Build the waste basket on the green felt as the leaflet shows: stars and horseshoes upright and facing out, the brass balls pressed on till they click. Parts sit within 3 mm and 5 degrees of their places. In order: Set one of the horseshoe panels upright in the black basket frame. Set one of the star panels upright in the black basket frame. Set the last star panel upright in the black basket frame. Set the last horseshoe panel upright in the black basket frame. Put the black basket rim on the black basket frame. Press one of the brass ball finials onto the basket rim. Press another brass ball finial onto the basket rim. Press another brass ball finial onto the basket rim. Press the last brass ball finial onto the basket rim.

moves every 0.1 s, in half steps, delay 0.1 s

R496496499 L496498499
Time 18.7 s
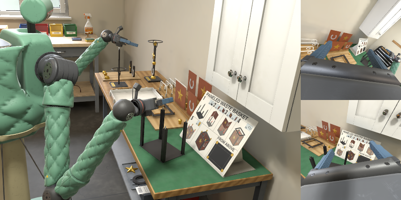C522 R518631563572507569565458437110e407730520 L475612768589512455461467414110e339695780

L496498501
L494498503 B500500499
L491496505 B500500498
L489496505500498500500 B500500496
L487498508 B500500495
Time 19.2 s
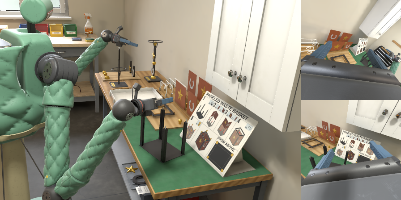C522 R517631562572507569565458437110e407730520 L475612769588513455461467414110e339695781

L485498510500498500500 B500500494
L480496514500496500500 B500500493
L478496515 B500500492
L476496517500496498500 B500500491
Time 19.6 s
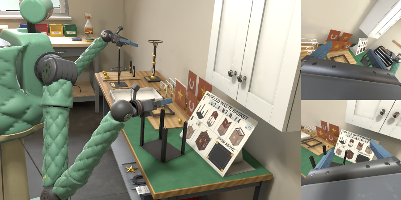C522 R516631559573507568564458435110e405730519 L475612769589513455461467414110e339695781

L476498519500496498500 B500500489
R498498500 L474498519500496500500 B500500488
L470498521500494500500 B500500487
L468498523500494500500 B500500487
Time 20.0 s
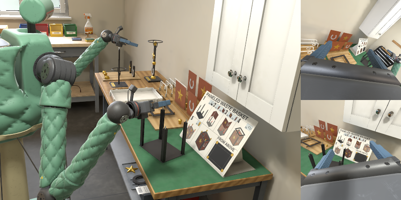C522 R514631554575507565562458434110e402730517 L475612769589512455461467414110e339695782

L466498526500494500500 B500500486
L464496528500494500500 B500500484
L462496530500494500500e470506500 B500500483
L461498530500494500500 B500500483
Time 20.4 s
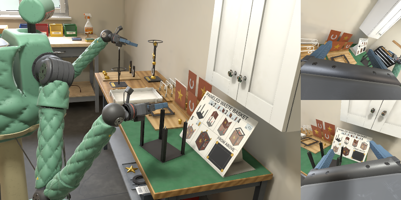C522 R512631547578507562559458431110e397730515 L475612769589512456461467414110e338695784

L459498533500492500500 B500500482
L455498533500492500500 B500500480
L456496534500492500500 B500500480
L454498535500492500500 B500500480
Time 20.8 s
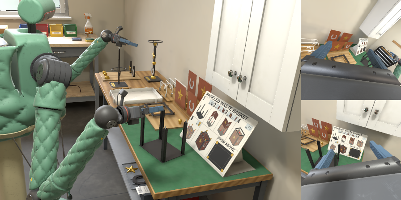C522 R507631538581507558555458428110e392730512 L475612769589513455461467414110e339695785

L453498537500492500500 B500500479
L452498538500492500500 B500500479
L452496537500490500500 B500500478
L449498538500490500500e454504498 B500500477
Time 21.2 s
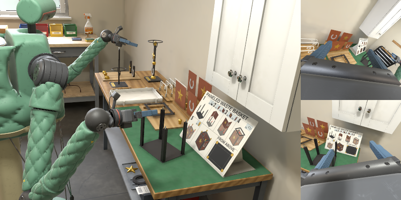C522 R502631528585507553550458425110e385730509 L474612769589513455461467414110e338695787

L447498539500490500500 B500500476
L448498540500490500500 B500500476
L447496541500490500500 B500500476
L446496542500490500500 B500500475
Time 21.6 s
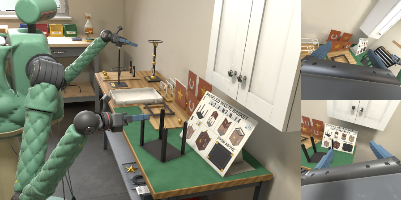C522 R495631517588507547545458421110e377730507 L474612769589513456462467414110e338695788

L444498544500490500500 B500500475
L445498543500490500500 B500500475
L445496542500490500500 B500500475
L444496541500490500500 B500500474
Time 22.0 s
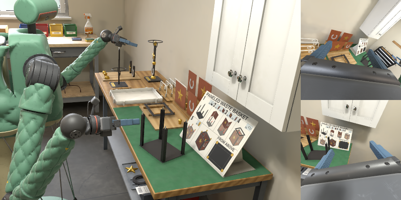C522 R487631507591507540539458418110e369730505 L474613769589513456462467414110e338695788

L444498542500490500500 B500500474
L445498542502490499500 B500500475
L445496541502490499500 B500500475
L444496542500490500500 B500500474
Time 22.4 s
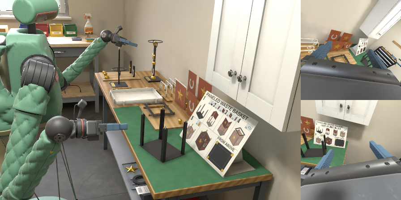C522 R478631496594507533533458415110e360730503 L474613769589513456462467414110e339696787

L446496541500490500500 B500500474
L446498540500490500500 B500500475
L447498541500490500500 B500500475
L449496539500492500500 B500500476
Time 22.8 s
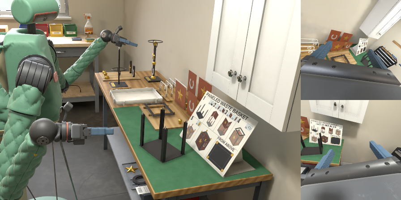C522 R468631486596507525526458413110e351730503 L474612769589513456462467414110e342699785

L447496539500492500500 B500500476
L448496540500490500500 B500500477
L451496538500490500500 B500500478
L451496537502490499500 B500500477
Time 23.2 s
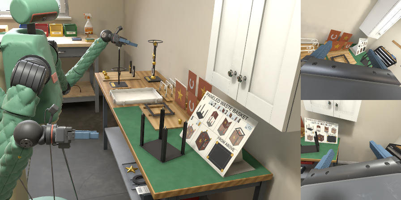C522 R459631478598507519520458412110e343730502 L474612769589512456462467414110e346702782

L452498535500492500500 B500500477
L454498533500492500500 B500500479
L455498534500492500500 B500500480
L456496532500492500500 B500500480
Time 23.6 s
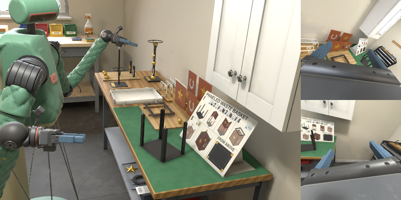C522 R449631471599507512514458410110e335730503 L474613769589512456462467414110e350705779

L458496531500492500500 B500500481
L459496529500492500500 B500500482
L461496529500494500500 B500500482
L464496525502494499500 B500500483
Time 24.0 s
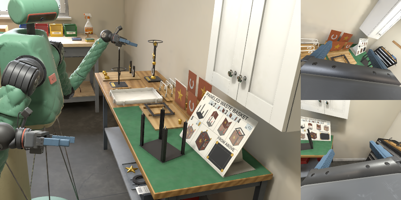C522 R441631465600507506509458410110e329730504 L474612770589512456462467414110e354707776

L466498525502494499500 B500500484
L467498522500494500500 B500500486
L469496522500494500500 B500500486
L471496521500494500500 B500500487
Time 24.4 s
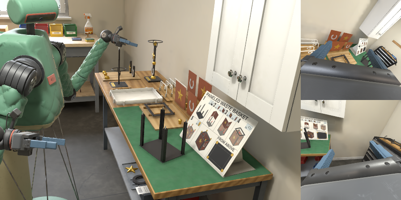C522 R433631461600507502505458409110e323730505 L474613769589512456461467414110e358709773

L474496519500496500500 B500500488
L476496515500496500500 B500500489
L478496514500496500500 B500500491
L480498513 B500500492
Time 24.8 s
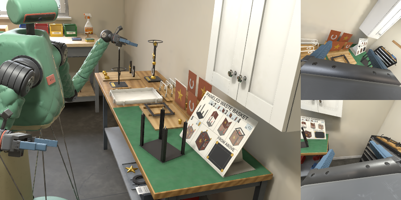C522 R427631458600507498501458409110e319730505 L474612769589512456461467414110e361710771

L483498511500498500500 B500500493
L486496508500498500500 B500500494
L488496507500498500500 B500500495
L491496505500498500500 B500500496
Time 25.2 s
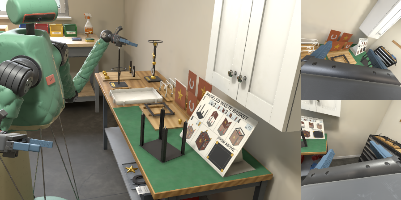C522 R424631456600507496499458409110e317730506 L474613769589512455461467414110e362711770

L493496501 B500500497
L494496499
hold
hold
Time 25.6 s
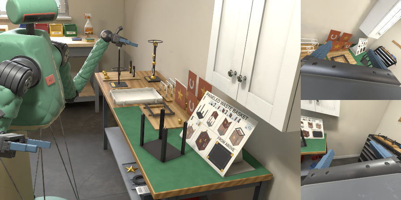C522 R422631455600507495498458409110e316730506 L475613769589512455461467414110e363711770

hold
E508500
E530500
E562500
E596500
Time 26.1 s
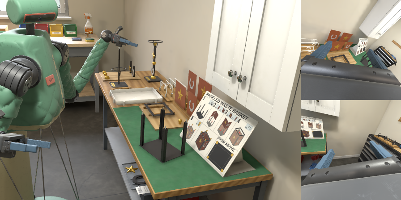C522 R423631456600507495498458409110e316730506 L475613769589512455461467414110e363711770

E623500
E637500
E635500
E619499
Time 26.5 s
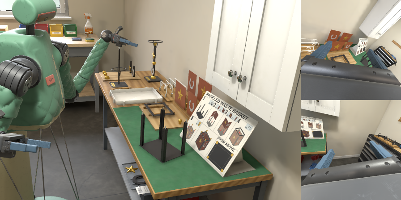C522 R423631456600507495498458409110e316730506 L475613769589512455461467414110e363711770

E589499
hold
hold
hold
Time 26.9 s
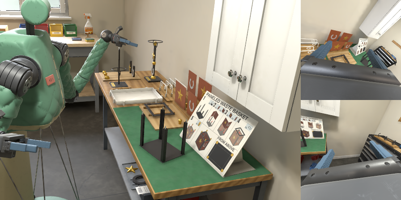C522 R423631456600507495498458409110e316730506 L475613769589512455461467414110e363711770

hold
hold
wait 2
L503498497499496502460
L511500497501492502460
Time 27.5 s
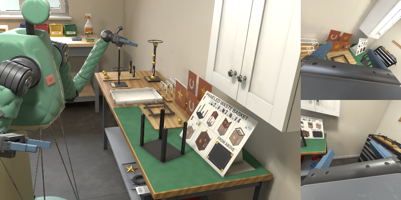C522 R423631456600507495498458409110e316730506 L475613769589512456462467414110e363711770

L526504495502486507460
L539508494501478511460
L552510491503470513463
L558512491505466514500
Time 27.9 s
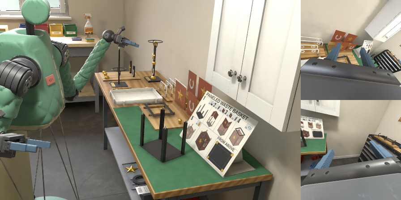C522 R423631456600507495498458409110e316730506 L482614768593518468475465410049e362709772

L560512492504466516500
L560514492502464515500
L560514494502464515500
L558512493504464516500
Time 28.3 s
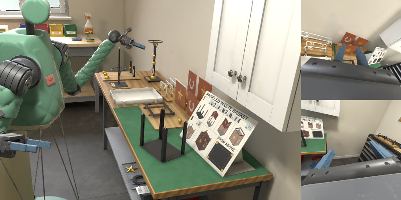C522 R423631456600507495498458409110e316730506 L495618767595529492503466406033e364701780

L558512491504466516500
L558512491504466516500
L556512491502464515500
L555510490502464515500
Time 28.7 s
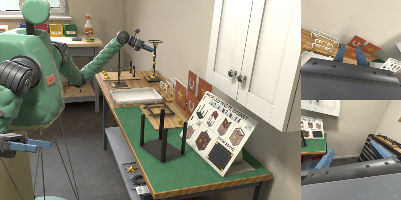C522 R423631456600507495498458409110e316730506 L509622766590540517530471409033e374688790

L555512490503466518500
L554510492504468516500e565382549
L541508493501472513500e556396538
L533506493499478510500e545396533
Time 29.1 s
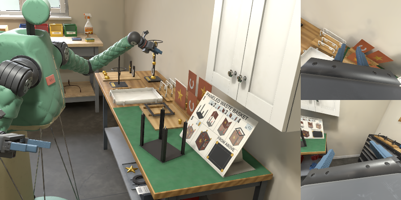C522 R423631456600507495498458409110e316730506 L521625764578549539555477420033e388667800

L529504491500482508500e535388530
L524502494500482508500e538404521
L522504496498482506500e545450504
L522506496496484505500e553500488
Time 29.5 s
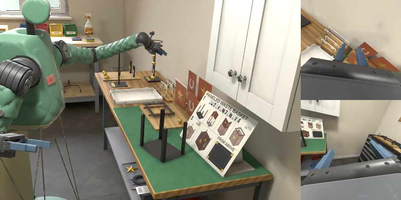C522 R422631455600507495498458409110e316730507 L527627764568554550568481429033e396645806

L522504494496486505500
L523502492496486505500
L531504492494480507500
L541508488492474508500
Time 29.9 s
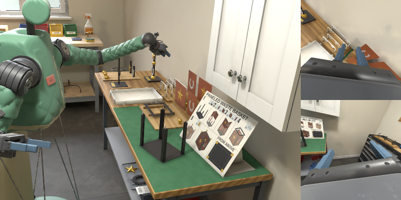C522 R423631456600507495498458409110e316730506 L533628763559558556576482438033e408648802

L550512485490468508500
L552512483487466509500e603516443
L546508484490470508500e576468471
L532502488493478504500e547436496
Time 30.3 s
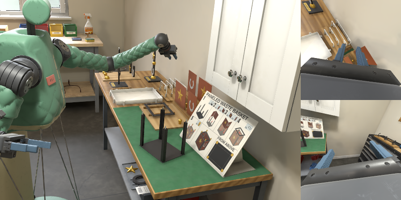C522 R423631455600507495499458409110e316730507 L544632760541567562590483459033e429656790

L523502492493482504500e531424507
L521502493493484504500e527416507
L525504492493484504500e531422500
L527506491493482504500e535430493
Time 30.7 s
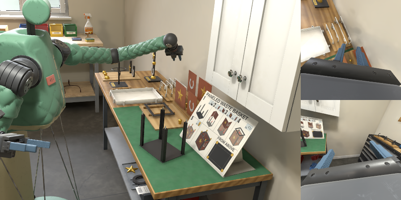C522 R422631456600507495498458409110e315730507 L550633758530571564595485473033e437640791

L528506489493482504500e536434489
L525504490493482504500e535436487
L530504490492480506500e544438477
L535506487490478506500e550438470
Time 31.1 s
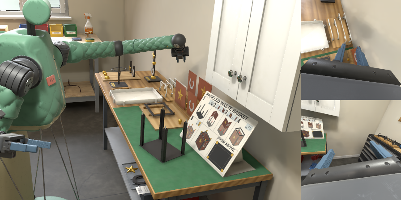C522 R423631455600507495498458409110e316730506 L557635757518575564598487487033e444625789

L542508483490474508500e556438462
Re503502497 L546508484488470507500e565442452
L551508479487468509500e568446440
L549512480487468509500e567454437
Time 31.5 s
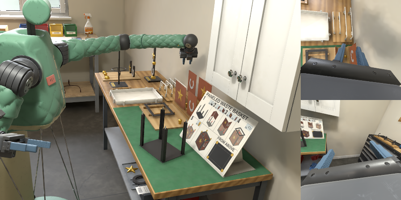C522 R423631456600507495498458409110e316730507 L567638754501581559599493509033e455612782

L545512481490470508500e561466438
Re502498499 L533514486493476504500e549486449
L522518489493484502500e533500463
Re501496502 L509514496e521498477
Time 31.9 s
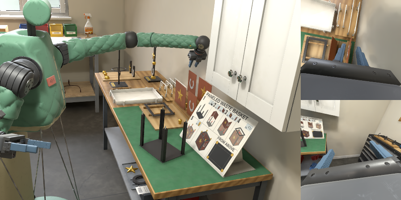C522 R423631455600507495499458409110e316731506 L576642751485584552596499529033e466605771

L502510501e511500489
Re502494501 L499500498500500500500e509496490
hold
hold
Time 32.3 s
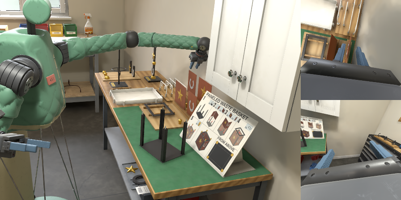C522 R422631456600507495498458409110e315730508 L577644751484585550595500531033e468603769

hold
hold
hold
L496494499
L494492498
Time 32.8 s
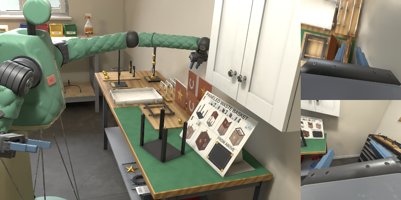C522 R423631455600507495498458409110e315730507 L577644750484585550595500531033e468604769

hold
hold
hold
L498512499e507494491
L498528499e507488491
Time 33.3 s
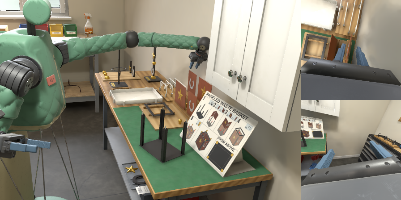C522 R423631455600507495498458409110e315730507 L576643750484585550595500531033e468603769

L499544498e507484489
L499552498e509496490
L498542499e511510491
L498522499e508510492
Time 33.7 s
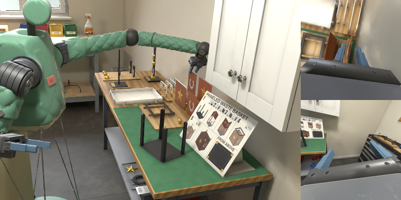C522 R423631455600507495498458409110e315730506 L577653750484585551595500531033e468601769

L498508499
hold
hold
hold
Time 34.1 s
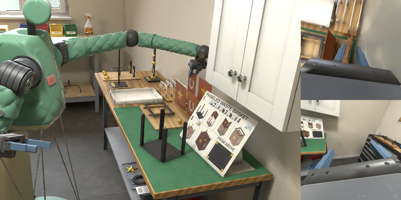C522 R423631456600507495498458409110e315730507 L577656751484585551595500531033e468602769

L496496499500500500467
hold
hold
hold
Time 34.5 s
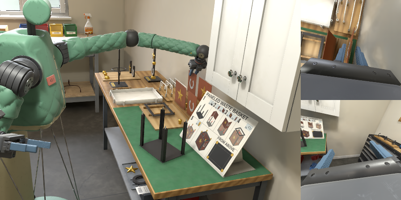C522 R423631455600507495498458409110e315730507 L577656750484585550595500531019e468602769

hold
hold
L497494497
L497484497
L497470497
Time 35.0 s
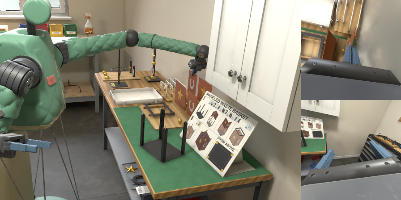C522 R423631456600507495498458409110e315730507 L577656750484585551595500531002e468602769

L495444495e506460487
L493422488500502500500e502430484
L487406473500508500500e498414483
L478408459500514500500e495424486
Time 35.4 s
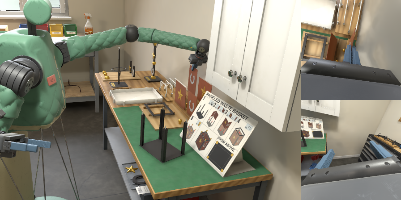C522 R423631456600507495498458409110e315730507 L576644749485585551596500529002e467593769

L472416445500518500500e489426489
L467424433498522499500e491436489
L463432423498524499500e489452493
L460436420498524499500e493466494
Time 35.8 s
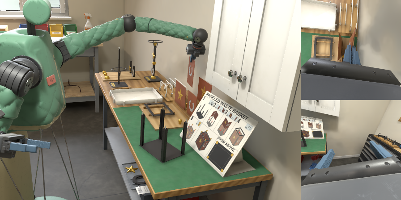C522 R422631455600507495498458409110e315730507 L570628737492585551599500515002e463577768

L459446416498526499500e496472493
L455460413498526499500e494456486
L453476408499524502500e500456479
L450484401499526502500e505472481
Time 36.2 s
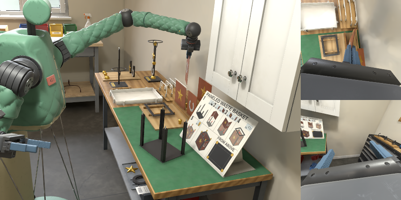C522 R423631456600507495498458409110e315730507 L561619719502586551600500496002e460569768

L450494401498526501500e511488482
L451496399498526499500e514490481
L450496401498526499500e517490478
L449498399498526501500e518488474
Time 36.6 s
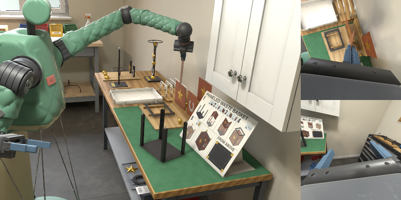C522 R423631455600507495498458409110e315730507 L551618698512586549597500477002e460564765

L448496401498526501500e521488468
L449496399498526501500e524488465
L447496398498526501500e527488462
L448496401498524501500e528488458
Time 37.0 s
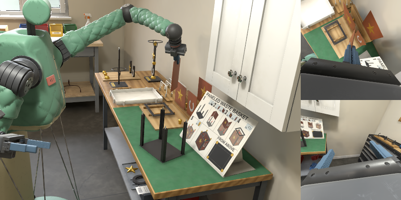C522 R423631455600507495498458409110e315730507 L540618676520587544591501458002e463561760

L448496401498526499500e529488454
L449498399500526500500e530486450
L450496403499526502500e531486446
L448496401498526501500e532486444
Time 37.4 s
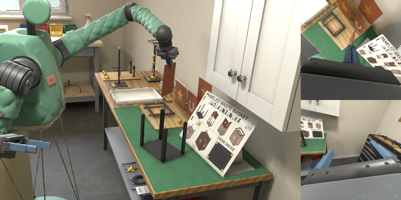C522 R423631455600507495498458409110e315730507 L530618655527588540581501442002e468557751

L448496401498526501500e530486442
L450498403498526501500e532488438
L452500410498524501500e529492440
L456506419498522501500e529494441
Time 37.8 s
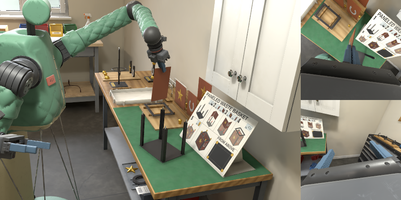C522 R423631455600507495498458409110e315730507 L519618634533589532569501427002e474554740

L464514436498516499500
L476516458500512500500
L486516482
L493510496
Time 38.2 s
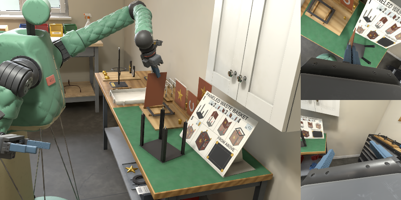C522 R423631455600507495498458409110e315730507 L513622621536589528560501420002e478553730

L498502501498500499500
hold
hold
hold
hold
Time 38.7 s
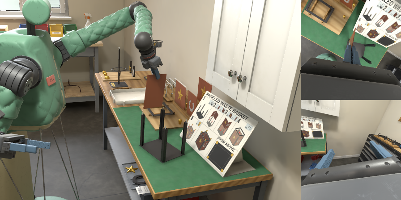C522 R422631455600507495498458409110e315730507 L513623621536589527560500420002e479554729

L499496504
L498498506
hold
hold
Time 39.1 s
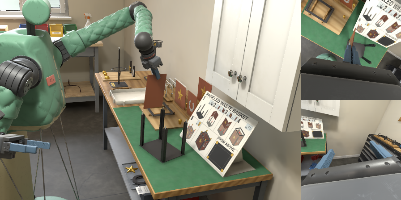C522 R423631455600507495498458409110e315730507 L513624621536589527560500420002e479554730

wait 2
L497498503
L497502503
L497506503
L497506503
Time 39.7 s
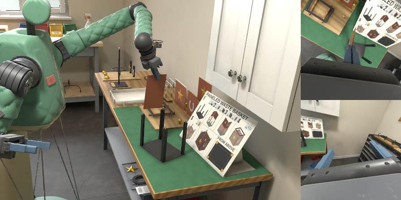C522 R423631455600507495498458409110e315730507 L513624621536589527560500420002e479554730

L497506503
L497506503
L497506503
L498506501
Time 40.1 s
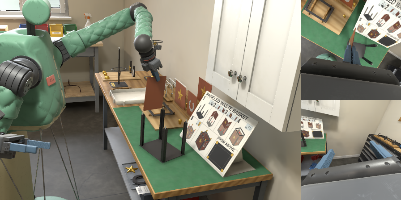C522 R423631455600507495498458409110e315730507 L513627621536589528560500420002e480555730

L499506502
L499506502
L499506504
L499504504
